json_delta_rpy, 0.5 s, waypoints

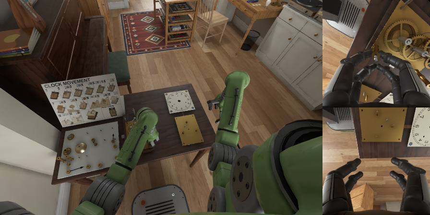R 432 -399 208, 0 0 -100, 100 0 0, 69, tips 18 -43 147, 18 42 147, -18 42 147, -18 -42 146. L 410 -24 89, -1 0 -100, 86 51 -1, 8, tips 19 11 146, 18 -14 146, -18 -4 146, -18 7 146. Base. Camera 103 -17 858, 55 -12 -82, -21 -98 0

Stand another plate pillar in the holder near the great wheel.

{"right": {"position": {"x": -0.1, "y": 0.2, "z": 0.1}, "thumb": {"thumb_x": 0.0, "thumb_y": 0.1, "thumb_z": -0.3}, "index": {"index_x": 0.0, "index_y": 0.3, "index_z": -0.1}, "middle": {"middle_x": 0.0, "middle_y": 0.3, "middle_z": -0.1}, "ring": {"ring_x": 0.0, "ring_y": -0.4, "ring_z": 0.0}}, "left": {"position": {"x": -0.5, "y": 0.6, "z": 0.2}, "grip": 0.10, "thumb": {"thumb_x": 0.0, "thumb_y": 2.3, "thumb_z": 0.5}, "index": {"index_x": 0.0, "index_y": -3.0, "index_z": 0.5}, "middle": {"middle_x": 0.0, "middle_y": -3.2, "middle_z": 0.5}, "ring": {"ring_x": 0.0, "ring_y": 2.3, "ring_z": 0.4}}, "base": {"forward": 0.1, "left": -0.1, "turn_left": 0.0}}
